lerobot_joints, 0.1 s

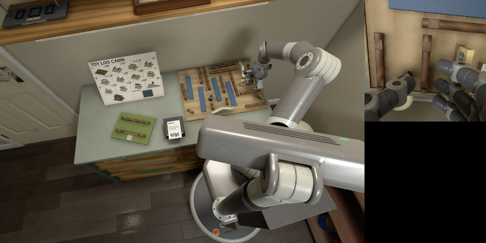R joints 56 46 35 94 -48 59 -19, 564 -303 109, 0 0 -100, 100 -9 0, 26, tips 0 -26 176, 30 24 178, 0 24 178, -30 24 178. Torso joints 783. Base. Camera -70 266 1137, 45 -6 -89, -27 -96 -7
{"j1.pos": 56.0, "j2.pos": 46.4, "j3.pos": 34.9, "j4.pos": 94.1, "j5.pos": -48.2, "j6.pos": 58.9, "j7.pos": -18.6, "grip.pos": 17, "thumb_x.pos": 0.0, "thumb_y.pos": -25.8, "thumb_z.pos": 175.9, "index_x.pos": 30.3, "index_y.pos": 23.5, "index_z.pos": 178.1, "middle_x.pos": 0.0, "middle_y.pos": 23.5, "middle_z.pos": 178.1, "ring_x.pos": -30.3, "ring_y.pos": 23.5, "ring_z.pos": 178.1, "t1.pos": 783.0, "forward.pos": 0.0, "left.pos": 0.0, "turn_left.pos": 0.0}

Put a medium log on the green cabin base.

{"j1.pos": 55.4, "j2.pos": 48.0, "j3.pos": 34.0, "j4.pos": 94.1, "j5.pos": -48.5, "j6.pos": 56.9, "j7.pos": -17.3, "grip.pos": 17, "thumb_x.pos": 0.0, "thumb_y.pos": -25.7, "thumb_z.pos": 176.0, "index_x.pos": 30.3, "index_y.pos": 23.3, "index_z.pos": 177.6, "middle_x.pos": 0.0, "middle_y.pos": 23.3, "middle_z.pos": 177.6, "ring_x.pos": -30.3, "ring_y.pos": 23.3, "ring_z.pos": 177.6, "t1.pos": 782.9, "forward.pos": 0.0, "left.pos": 0.0, "turn_left.pos": 0.0}
